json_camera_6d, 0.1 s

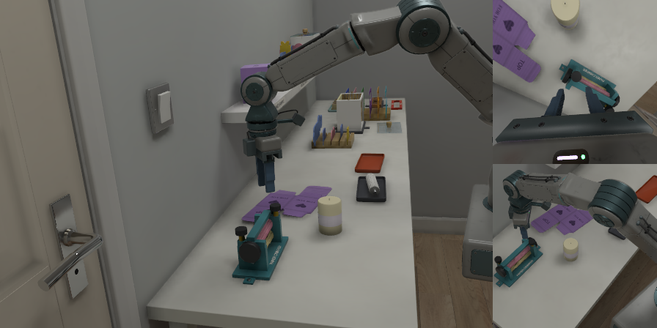R 47 47 1138, 8 95 29, 31 25 -92, 41. Base. Camera 543, -8 -95 -30
{"arm": {"position": [0.047, 0.047, 1.138], "rotation": [0.948, -0.162, 0.275, 0.310, 0.255, -0.916], "gripper": 0.041}, "base": [0.000, 0.000, 0.000]}

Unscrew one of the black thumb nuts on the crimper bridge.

{"arm": {"position": [0.056, 0.062, 1.143], "rotation": [0.971, -0.139, 0.194, 0.226, 0.269, -0.936], "gripper": 0.041}, "base": [0.000, 0.000, 0.000]}
